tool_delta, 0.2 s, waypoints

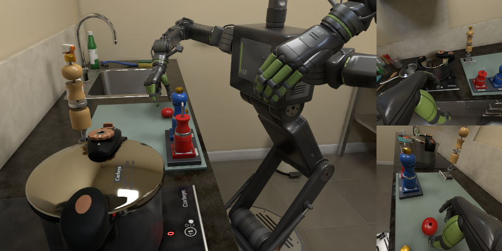R -98 407 1057, 30 93 -21, -60 1 -80, 42, tips 15 8 124, 14 86 125, 7 43 74, -10 40 66, -22 39 60. L 181 188 561, -17 93 34, 89 1 45, 70, tips 15 -4 124, 21 -89 125, 4 -89 125, -13 -90 122, -27 -92 108. Base. Camera 487, 0 44 90, 100 0 0

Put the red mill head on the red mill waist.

R500500521500500500500t500500500i500501500m500501499r500500500l500500500 L500500500500500500501t500500500i500500500m500500500r500500500l500500500 B500500500
